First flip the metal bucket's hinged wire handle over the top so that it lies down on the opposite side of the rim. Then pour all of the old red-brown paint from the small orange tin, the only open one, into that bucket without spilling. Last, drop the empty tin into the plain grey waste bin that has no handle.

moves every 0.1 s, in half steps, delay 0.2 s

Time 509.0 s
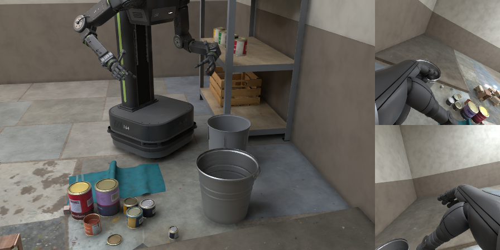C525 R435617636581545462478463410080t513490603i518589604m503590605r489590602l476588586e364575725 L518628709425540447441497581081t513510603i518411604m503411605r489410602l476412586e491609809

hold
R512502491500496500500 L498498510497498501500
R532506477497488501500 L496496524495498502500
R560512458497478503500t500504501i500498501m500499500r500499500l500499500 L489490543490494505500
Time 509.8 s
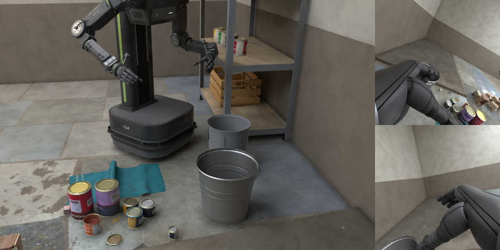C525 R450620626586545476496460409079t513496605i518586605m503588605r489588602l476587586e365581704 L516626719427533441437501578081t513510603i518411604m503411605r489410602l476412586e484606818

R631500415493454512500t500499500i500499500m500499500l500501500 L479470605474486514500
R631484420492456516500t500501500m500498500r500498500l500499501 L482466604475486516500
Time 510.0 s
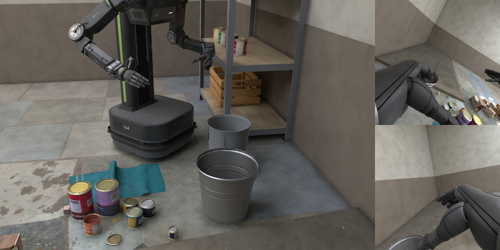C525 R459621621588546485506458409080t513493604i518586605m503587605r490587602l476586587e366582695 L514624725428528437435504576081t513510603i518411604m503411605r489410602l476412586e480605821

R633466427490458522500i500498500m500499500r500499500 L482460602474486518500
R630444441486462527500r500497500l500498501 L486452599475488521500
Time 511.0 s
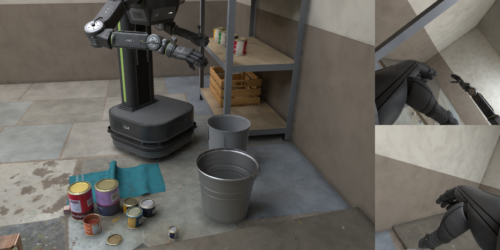C525 R516594605563577504561453436069t513498605i518580606m503580605r490581602l476581589e401571642 L515596763443481421419498559081t513510603i518411604m503411605r489410602l476412586e456584839

R612432579444522507500t500503500i500499500m500497500r500498500l501500500e643572541 L541422517488494534500e488508485
R596446577449524501500t500504500i500498500m500499500l500498501e627562550 L534436512490496528500e494510487
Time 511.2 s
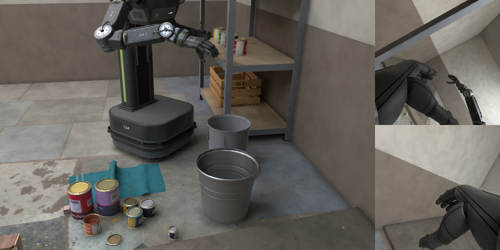C525 R526586609558581490563449442067t513500605i518578606m503579605r490578602l476580590e411576642 L519587766447471420418491557081t513510603i518411604m503411605r489410602l476412586e456582841

R575458568458520498500t501512499i500493500m500496500r500499500 L526448510492496523500
R548474549472514496500t500503500i500498500m500498500 L517466506495496515500
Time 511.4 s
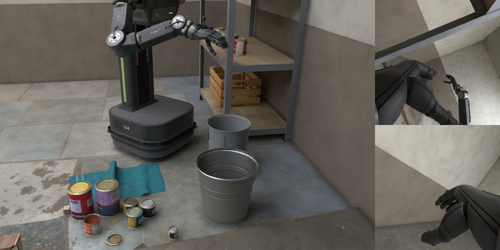C525 R536581615554579473560440447058t513506605i518576606m503576605r490577602l477579590e424582645 L523580767452463420419484556081t513510603i518411604m503411605r489410602l476412586e455582840

R522488527t500496500i500501500m500499500 L508482503495498509500
hold
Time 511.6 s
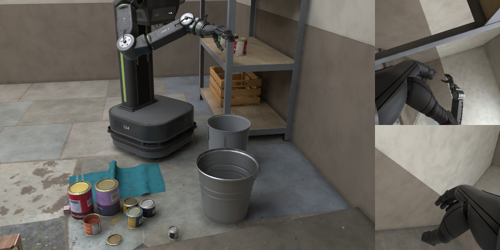C525 R543577621553575460557434451051t513510605i518572606m503575605r490577602l476578591e434587649 L525576768455459421419480556081t513510603i518411604m503411605r489410602l476412586e455583840

R501498503
L498500499500500500500
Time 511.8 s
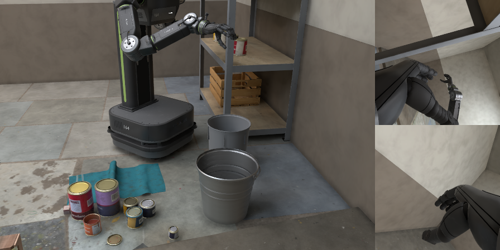C525 R544576622552573456555432453054t513507605i518574606m503575605r490577602l476577591e438589652 L526574768457456421420479556081t513510603i518411604m503411605r489410602l476412586e455583840

hold
Le506490513
Le516474533
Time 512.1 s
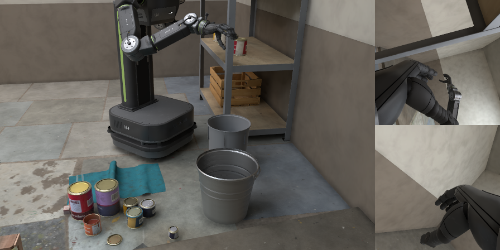C525 R545576622553573456555431453059t513503605i518575606m503575605r490577602l476577591e438589652 L526574768457456421420479556081t513510603i518411604m503411605r489410602l476412586e455583840

Le525462547
L499500502e525466543
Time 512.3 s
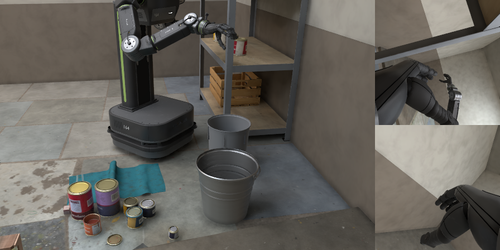C525 R545576622553573456555431453059t513503605i518575606m503575605r490577602l476577591e438589652 L526574768457456421420479556081t513510603i518411604m503411605r489410602l476412586e456582840

Le515480524
hold
